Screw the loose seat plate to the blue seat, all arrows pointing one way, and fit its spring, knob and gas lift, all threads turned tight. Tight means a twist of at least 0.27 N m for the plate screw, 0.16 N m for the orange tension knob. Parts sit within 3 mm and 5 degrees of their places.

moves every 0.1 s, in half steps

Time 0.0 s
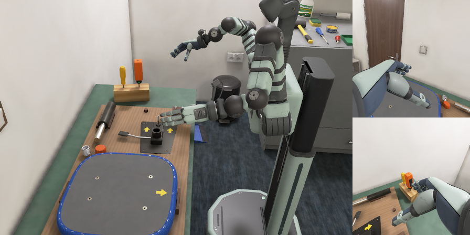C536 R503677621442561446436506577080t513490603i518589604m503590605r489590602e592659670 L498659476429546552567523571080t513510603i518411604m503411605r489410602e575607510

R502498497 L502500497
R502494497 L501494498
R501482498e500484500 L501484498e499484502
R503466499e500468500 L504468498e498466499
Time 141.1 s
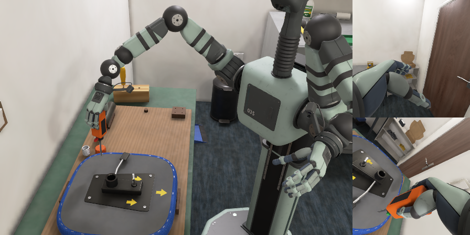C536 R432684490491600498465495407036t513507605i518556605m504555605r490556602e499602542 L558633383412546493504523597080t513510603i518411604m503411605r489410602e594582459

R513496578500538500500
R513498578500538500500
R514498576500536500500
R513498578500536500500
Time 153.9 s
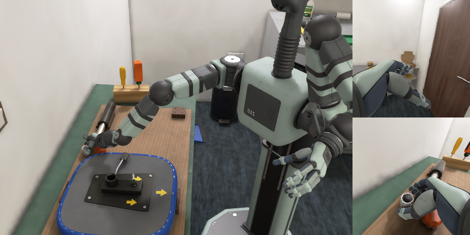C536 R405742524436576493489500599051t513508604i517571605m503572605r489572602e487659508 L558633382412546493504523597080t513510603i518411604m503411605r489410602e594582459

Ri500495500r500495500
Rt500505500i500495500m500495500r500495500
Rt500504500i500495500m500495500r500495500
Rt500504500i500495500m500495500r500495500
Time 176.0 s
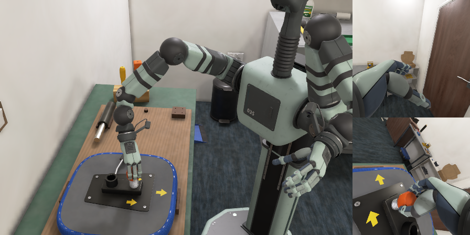C536 R467711458501600500521500402037t512513604i518560605m503564605r489559602e499615506 L558633383412546493504523597080t513510603i518411604m503411605r489410602e594582459

R504494493497590501500
R503494495497564501500
R502494497497534501500
hold
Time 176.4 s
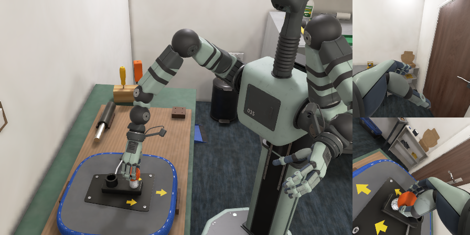C536 R467711458501600500474500403037t512513604i518560605m503564605r489559602e507608502 L558633382412546493504523597080t513510603i518411604m503411605r489410602e594582459

hold
R503494499500502500500t503517497i499493499m501495499r500498500
Rt501506500i500498500m500498500r500499500
Rt499500500i500500499m500501500r500501500
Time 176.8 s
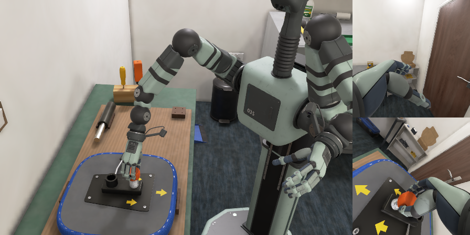C536 R467711457501600500471500404038t512512605i518561605m503565606r489560602e508608502 L558633382412547493504523597080t513510603i518411604m503411605r489410602e594582459

Rt500499500i500500499
R504496501i500501500m500501500r500501500
Rt500500499m500501500r500501500
Rt500498500i500503501m500503500r500503500
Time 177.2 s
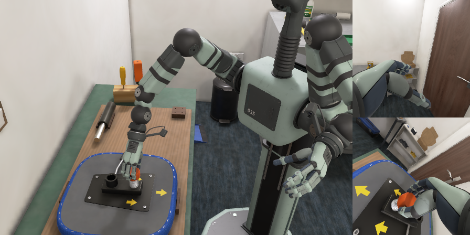C536 R467711457501600500471500404041t512510604i518562605m503566606r489561602e508608502 L558633382412546493504523597080t513510603i518411604m503411605r489410602e594582459

Rt500495500i500508500m500506500r500510500
Rt501492500i500511500m500509500r501514500
Rt501495500i500509500r501510500
Rm500503500
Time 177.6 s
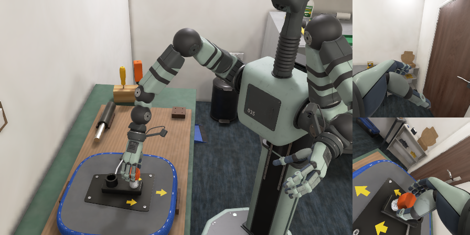C536 R467711457501600500471500404055t512504604i518571605m503573606r489572602e508608502 L558633382412546493504523597080t513510603i518411604m503411605r489410602e594582459

hold
R503498502t500501500
R513498499
R526498498
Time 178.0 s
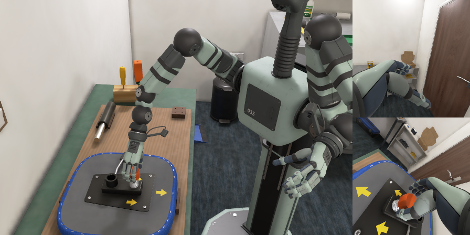C536 R469711457501600500471500404058t513504604i518574606m503575606r490575602e509607502 L558633382412546493504523597080t513510603i518411604m503411605r489410602e594582459

R543500511
R548500525
R520500520
R481500511
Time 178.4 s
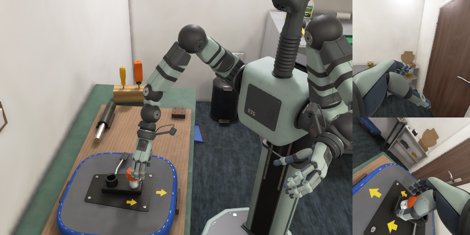C536 R475711460500600500472500404057t513504604i518574606m503575606r490578602e512605502 L558633382412546493504523597080t513510603i518411604m503411605r489410602e594582459

R452500511502500501500
R442500519r499496500
R447500530r499495500
R459500526r499498500
